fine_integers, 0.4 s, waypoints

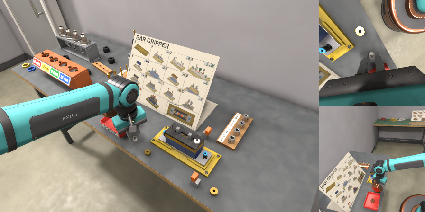R 506 -133 43, 0 0 -100, -79 61 0, 17. Camera 90 -457 666, 66 32 -68, 37 -93 -9
50560,-13307,4302,13882,-28150,48,1711

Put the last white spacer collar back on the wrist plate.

52279,-18530,13191,13887,-28160,42,2
